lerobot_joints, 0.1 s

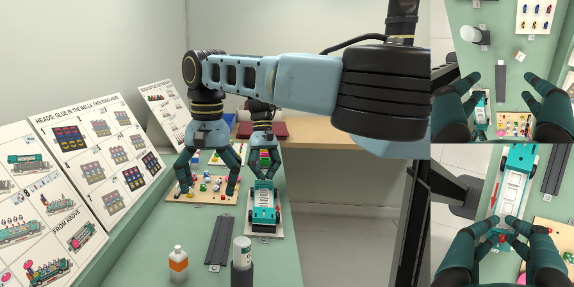R joints 58 53 -73 126 -100 77 -127, 345 -88 89, -9 33 -94, 96 28 1, 7, tips 19 -11 131, 19 12 131, -19 13 132, -19 -13 132. L joints 101 61 -96 109 -84 92 48, 453 258 202, 0 0 -100, 100 2 0, 69, tips 19 43 131, 19 -43 131, -19 -43 131, -19 43 131. Torso joints 673. Base. Camera 345 814 450, 16 -95 -28, -99 -16 -1
{"right_j1.pos": 57.9, "right_j2.pos": 52.6, "right_j3.pos": -73.1, "right_j4.pos": 126.4, "right_j5.pos": -99.6, "right_j6.pos": 77.5, "right_j7.pos": -127.0, "right_grip.pos": 6, "right_thumb_x.pos": 18.6, "right_thumb_y.pos": -11.4, "right_thumb_z.pos": 131.4, "right_index_x.pos": 18.6, "right_index_y.pos": 11.8, "right_index_z.pos": 131.3, "right_middle_x.pos": -18.6, "right_middle_y.pos": 13.2, "right_middle_z.pos": 131.6, "right_ring_x.pos": -18.6, "right_ring_y.pos": -13.2, "right_ring_z.pos": 131.6, "left_j1.pos": 101.2, "left_j2.pos": 61.3, "left_j3.pos": -95.7, "left_j4.pos": 108.8, "left_j5.pos": -83.5, "left_j6.pos": 92.0, "left_j7.pos": 48.4, "left_grip.pos": 62, "left_thumb_x.pos": 18.6, "left_thumb_y.pos": 43.0, "left_thumb_z.pos": 130.8, "left_index_x.pos": 18.6, "left_index_y.pos": -42.6, "left_index_z.pos": 130.9, "left_middle_x.pos": -18.6, "left_middle_y.pos": -42.8, "left_middle_z.pos": 130.8, "left_ring_x.pos": -18.6, "left_ring_y.pos": 42.9, "left_ring_z.pos": 131.0, "t1.pos": 672.8, "forward.pos": 0.0, "left.pos": 0.0, "turn_left.pos": 0.0}

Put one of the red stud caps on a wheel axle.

{"right_j1.pos": 57.0, "right_j2.pos": 53.3, "right_j3.pos": -73.5, "right_j4.pos": 127.6, "right_j5.pos": -100.1, "right_j6.pos": 77.0, "right_j7.pos": -126.5, "right_grip.pos": 6, "right_thumb_x.pos": 18.6, "right_thumb_y.pos": -11.5, "right_thumb_z.pos": 131.7, "right_index_x.pos": 18.6, "right_index_y.pos": 11.6, "right_index_z.pos": 131.6, "right_middle_x.pos": -18.6, "right_middle_y.pos": 7.7, "right_middle_z.pos": 129.7, "right_ring_x.pos": -18.6, "right_ring_y.pos": -7.7, "right_ring_z.pos": 129.7, "left_j1.pos": 101.2, "left_j2.pos": 61.3, "left_j3.pos": -95.7, "left_j4.pos": 108.8, "left_j5.pos": -83.6, "left_j6.pos": 92.0, "left_j7.pos": 48.4, "left_grip.pos": 62, "left_thumb_x.pos": 18.6, "left_thumb_y.pos": 42.9, "left_thumb_z.pos": 130.8, "left_index_x.pos": 18.6, "left_index_y.pos": -42.4, "left_index_z.pos": 130.9, "left_middle_x.pos": -18.6, "left_middle_y.pos": -43.0, "left_middle_z.pos": 130.7, "left_ring_x.pos": -18.6, "left_ring_y.pos": 43.2, "left_ring_z.pos": 131.0, "t1.pos": 672.8, "forward.pos": 0.0, "left.pos": 0.1, "turn_left.pos": 0.0}
